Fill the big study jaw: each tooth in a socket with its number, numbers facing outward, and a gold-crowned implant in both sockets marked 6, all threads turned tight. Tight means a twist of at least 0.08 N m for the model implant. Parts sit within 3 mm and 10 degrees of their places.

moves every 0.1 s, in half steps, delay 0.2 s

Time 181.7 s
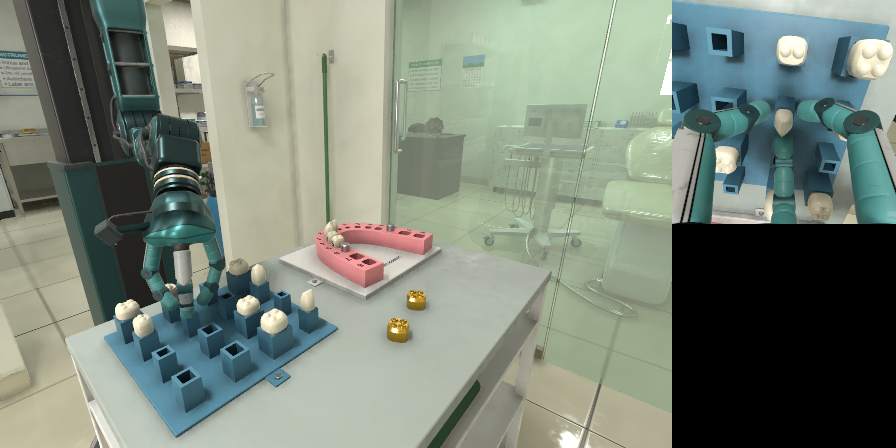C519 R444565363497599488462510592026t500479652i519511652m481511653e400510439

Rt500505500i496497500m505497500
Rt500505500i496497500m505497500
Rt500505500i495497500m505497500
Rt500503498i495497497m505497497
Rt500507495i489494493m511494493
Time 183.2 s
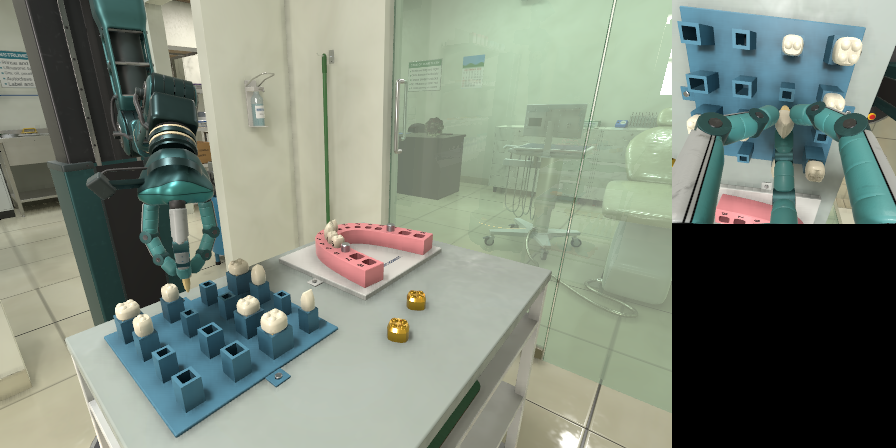C519 R446546365497599488461510592012t500486651i513508652m488507652e401510438

R563490590500504500500
R566498593500504500500
R566502593503506500500
R565502592
R563502590502504499500
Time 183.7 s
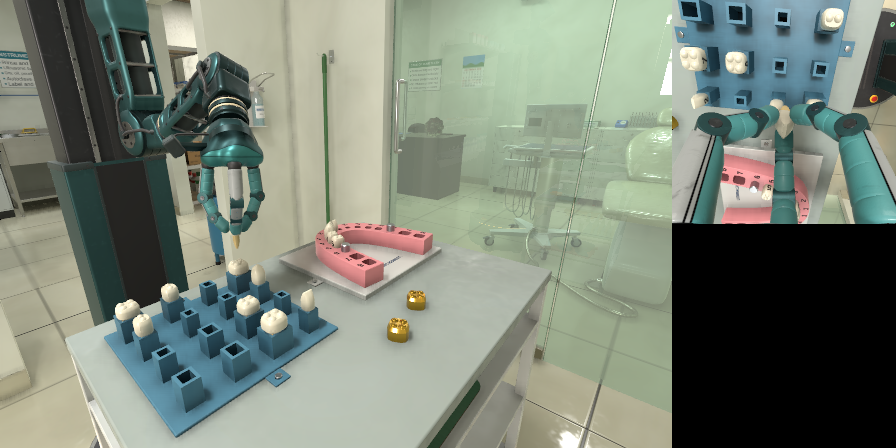C519 R462542389496599488465510593012t500486651i513508652m488507652e403510440

R565500592500504500500
R565500592501504502500
R566500591503504500500
R565500589502504499500
R563500590502504499500
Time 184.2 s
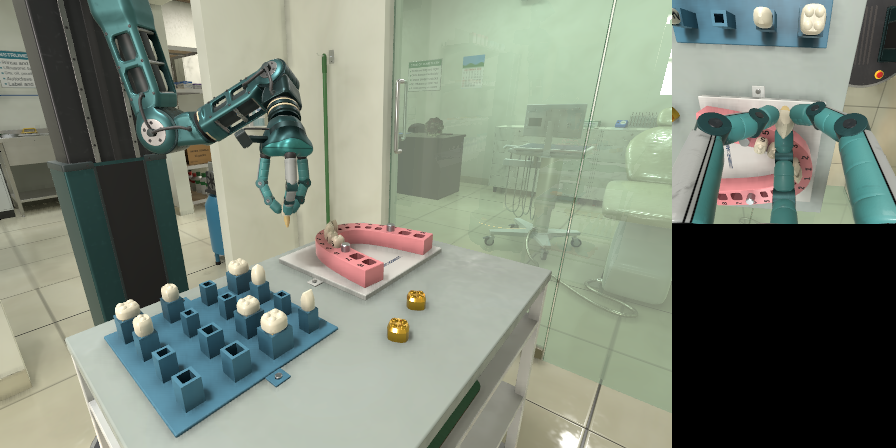C519 R479542414496599488469510594012t500486651i513508652m488507652e414509442

R562500591503504500500
R562500589503504500500
R557508582502504499500
R550518570500504500500
R533530548
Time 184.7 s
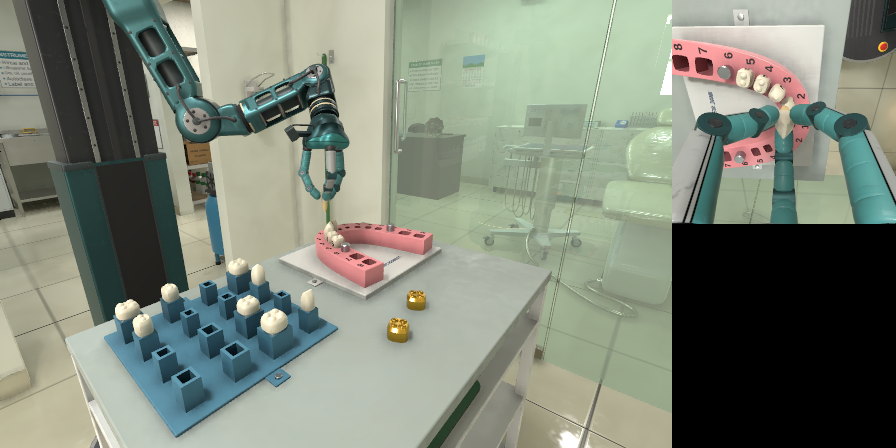C519 R497544440496599488473510596012t500486651i513508652m488507652e431503449

R518538526
R507538509
R502532503502500499500
R500524500
R500518500
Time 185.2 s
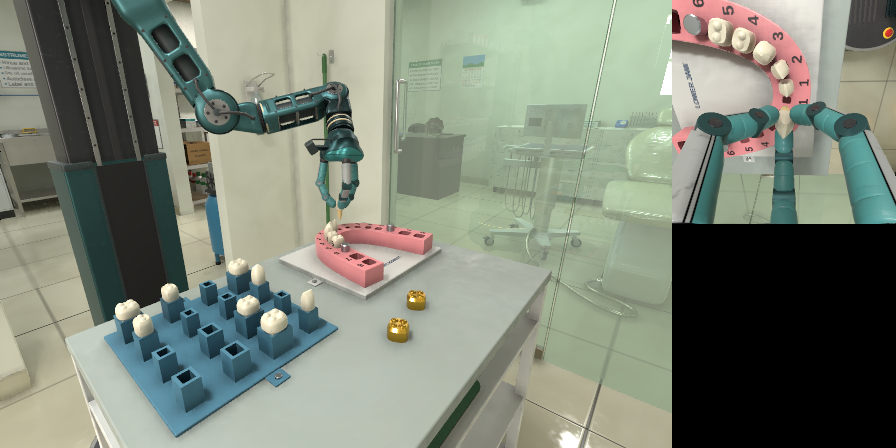C519 R501553445495599488474510596012t500486651i513508652m488507652e436500453

R499512498
hold
hold
R500498500
R500500500502500499500
R500502500506498498500
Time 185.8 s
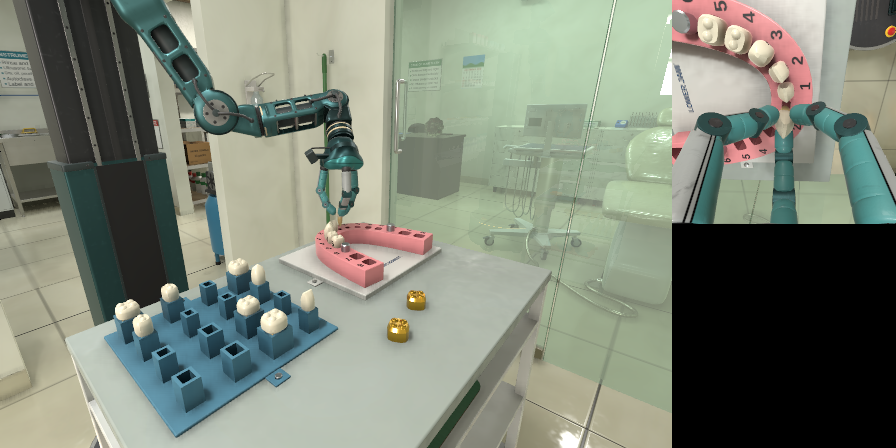C519 R501555445495599489474510596012t500486651i513508652m488507652e435501453

R499506498509496498500
R499508498
R499510498
R499512498
R500512500
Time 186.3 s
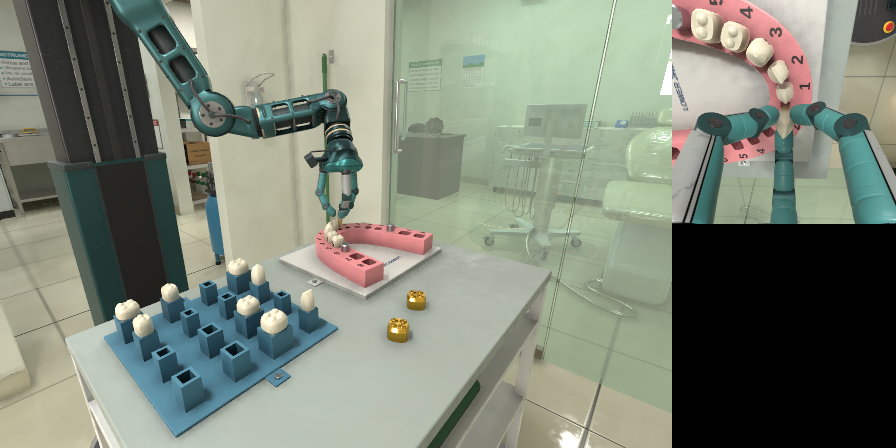C519 R501557445497600493472506596012t500486651i513508652m488507652e434502451

R500512500
R500510500
R500510500
R500512500
R500512500
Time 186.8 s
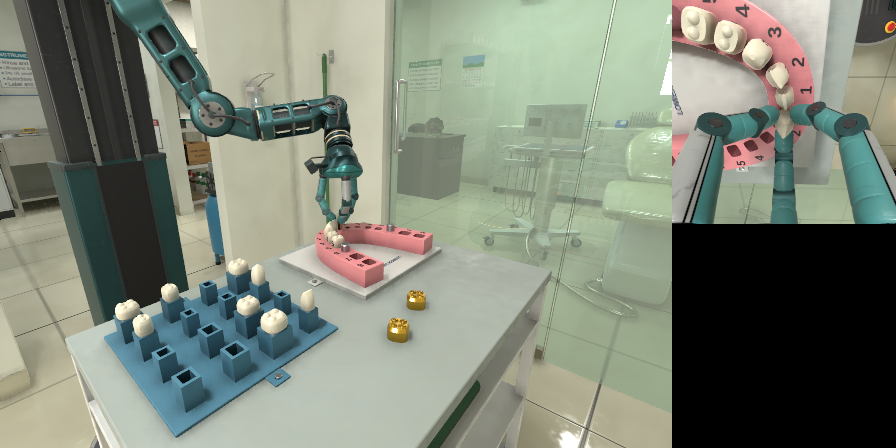C519 R501560445497600493472506596012t500486651i513508652m488507652e434502451

R500510500
R500510500
R500510500
hold
hold
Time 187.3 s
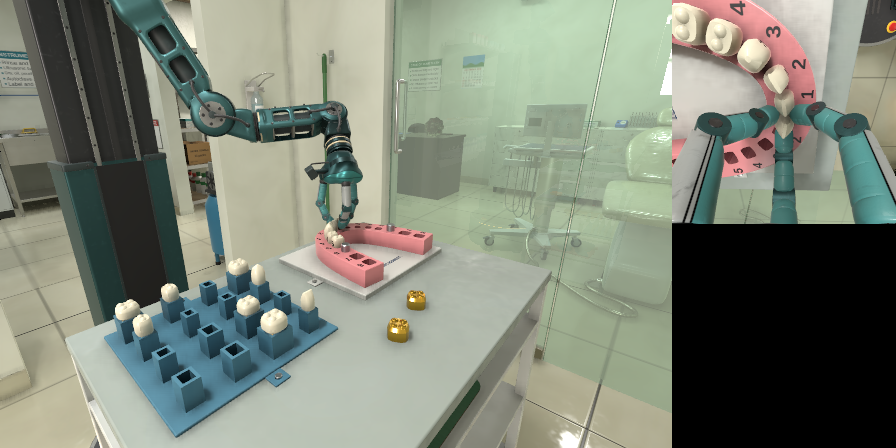C519 R501563445497600493472506596012t500486651i513508652m488507652e434501451

R500500500t500507497i489494494m511494494
Rt500502499i497498499m503499499
R500498500t500499500i501500500m499500500
Rt500499500i501501500m499501500
Rt500498500i501501500m499501500
Rt500498500i502501500m498501500
Rm499501499
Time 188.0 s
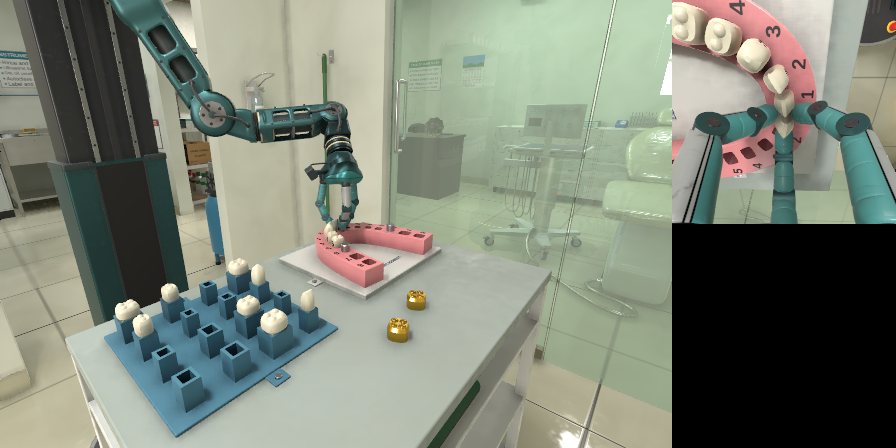C519 R501563445497600493472506596017t500484652i515509653m486508653e434501451

Rm498501500
R500496500t500499500m498501500
R500484500t500498500
R500470500t500497500i502501500m497501500
R500450497t500494501i505503500m495503500
R497438487
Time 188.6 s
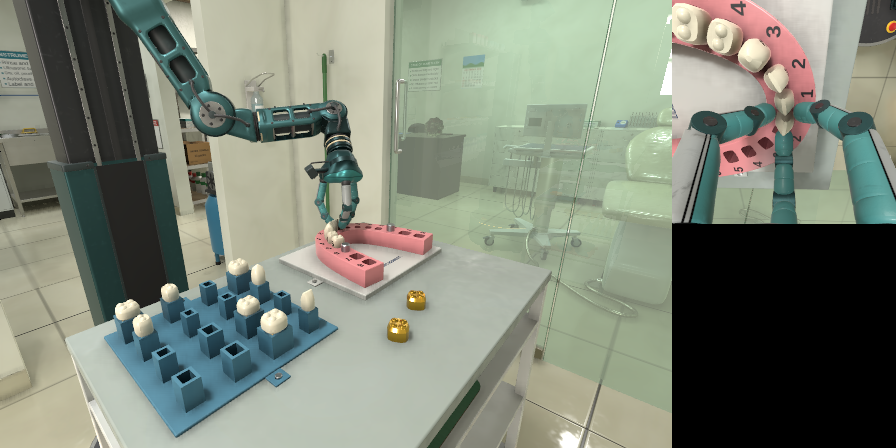C519 R501560445497600493472506596022t500481652i517510653m483510652e434502451

R493444455500498500500t500497500
R485460420500496500500
R481478395502496499500
R481494385502496499500
R481500382500494500500
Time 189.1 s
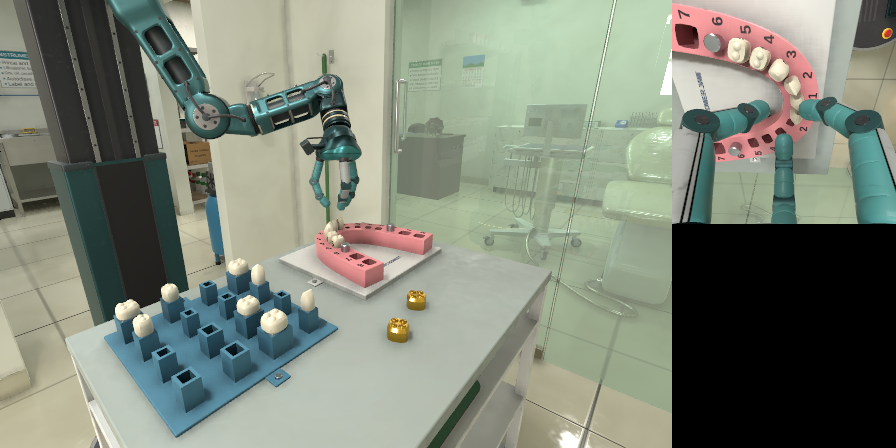C519 R498547430498600493470506595033t500476652i522512653m478512652e430504445

R480500384
R481500385499496498500
R481500385499494498500
R480500384499494498500
R481500382499496498500
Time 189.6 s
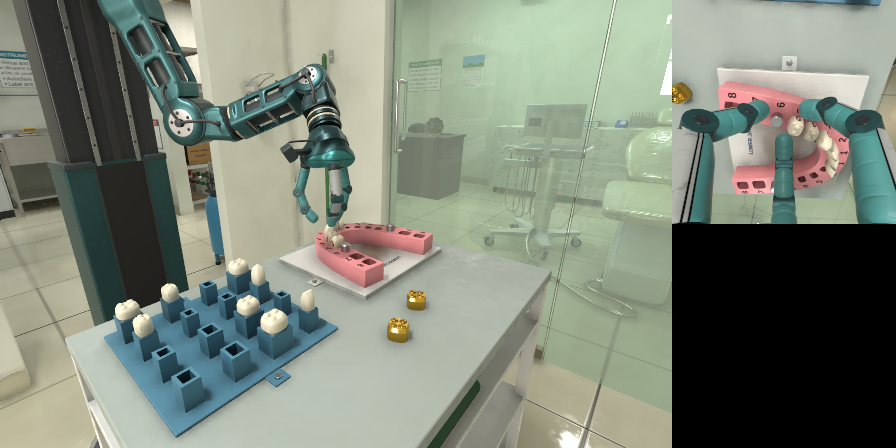C519 R494547401498600494466505594033t500476652i522513653m478512652e426505435

R480502384500496497500
R482508392
R485526413499498498500
R491542436
R495550468499498498500
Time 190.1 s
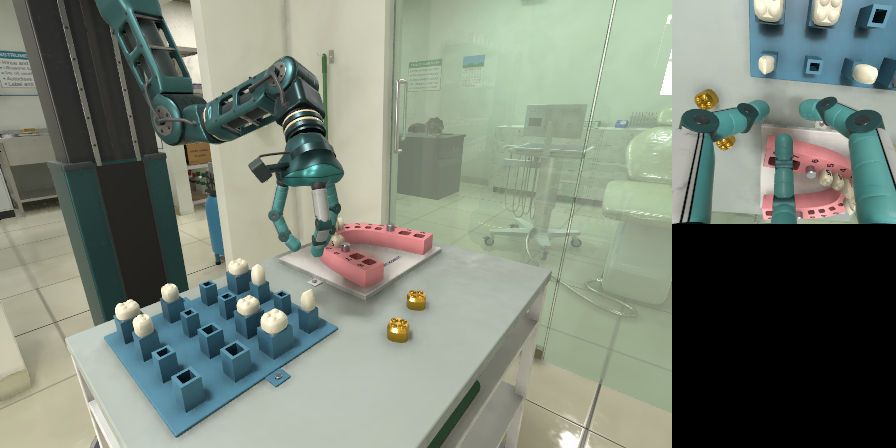C519 R489549370500600495463504593033t500476652i522513653m478512652e427502423

R499550493
R500546503
R500538503497500500500
R501528502
R500520500
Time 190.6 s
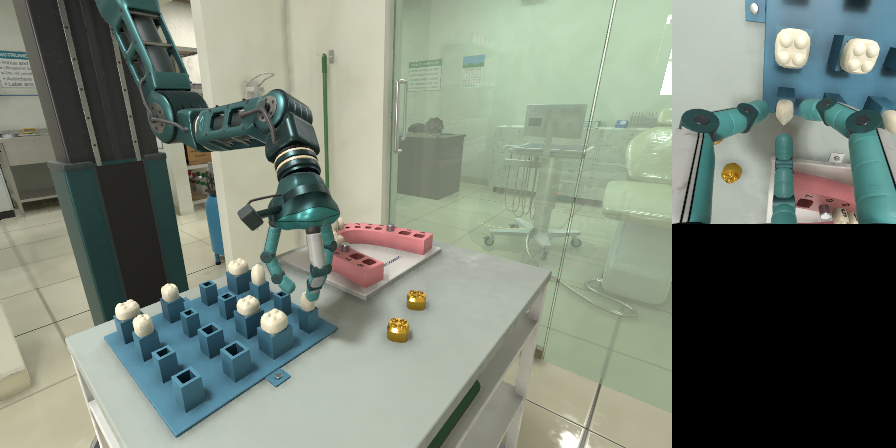C519 R488561364500600495462505592033t500476652i522513653m478512652e427502422

R500510500
hold
hold
hold
R500500500t500505500i495497500m504498500
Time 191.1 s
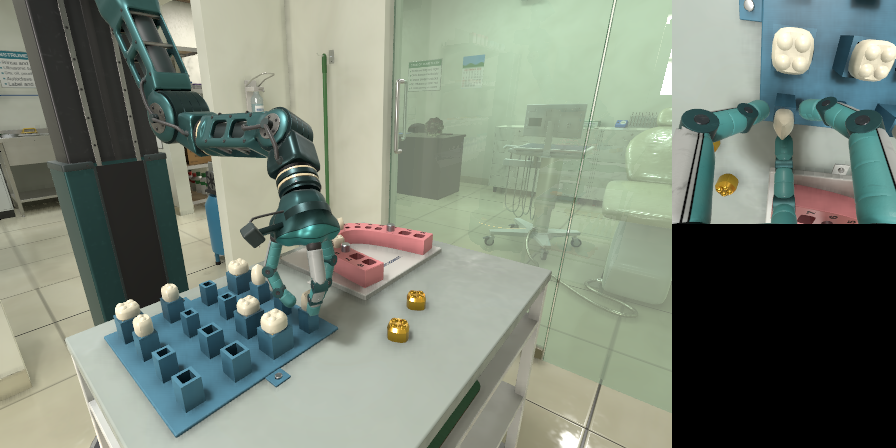C519 R488565364500600494462506592033t500476652i522513653m478512652e427502422

hold
Rt500505500i495497500m504497500
Rt500505500i495497500m504497500
Rt500504500i495497500m504497500
Rt500505500i495497500m505497500
Rt500499500i499499499m505497500
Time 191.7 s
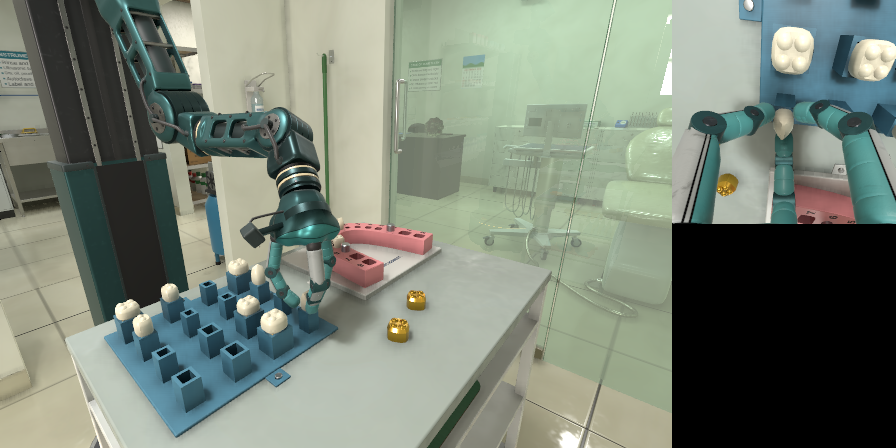C519 R488565364500600494462506592019t500483652i515509653m484509653e427502422

Rt500503499i494497497m504498498
Rt500508496i488493493m510494494
Rt500510495i486492493m511494493
R500492500
R500476500
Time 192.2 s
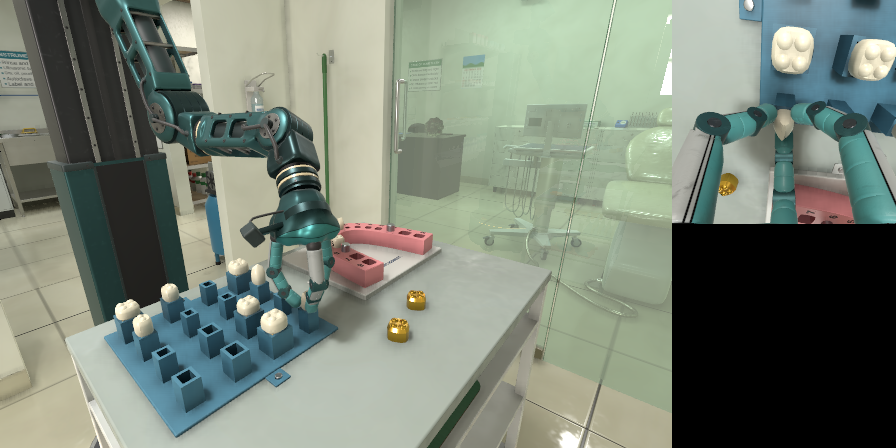C519 R488565364500600494462506592015t500484652i514508653m486508653e427502422

R500456500
R500440500
R502428509500502500500
R507418528500504500500t500509496i487492492m512493493
R513432559501510502500t500510495i485491491m513492492
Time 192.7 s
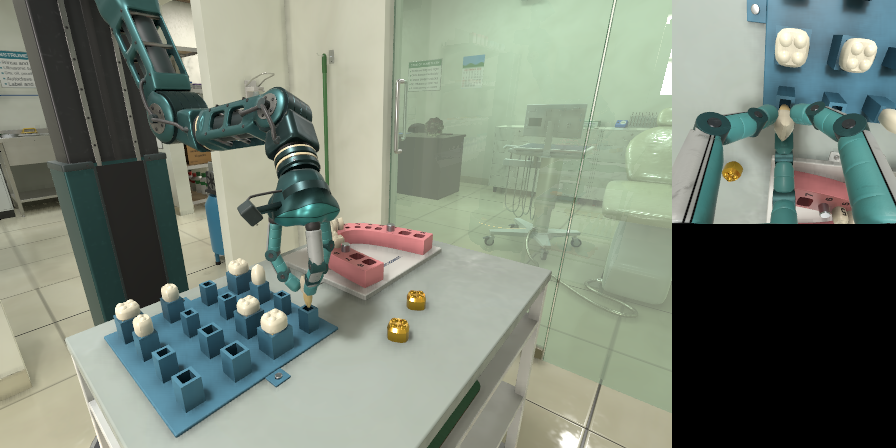C519 R488554364500600494462506592015t500485652i513508653m486508652e427502422

R520462591501516502500t500511494i484490490m515491491
R525486613501520502500t500512494i483490490
R527496619501520502500
R526500617501520502500
R525502615500520500500
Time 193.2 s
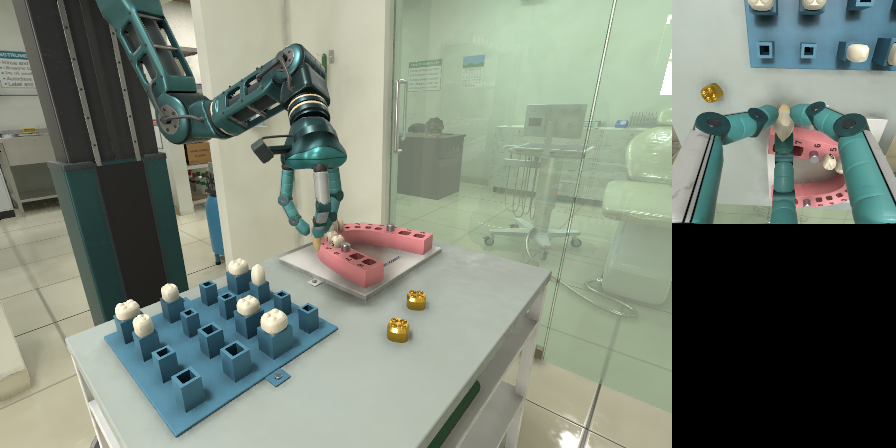C519 R493542389499600494476506597014t500485652i513508653m486508652e429503431

R526502617502520499500
R527500619503520500500
R527500616501520502500
R527500616501520502500
R525504613501520502500
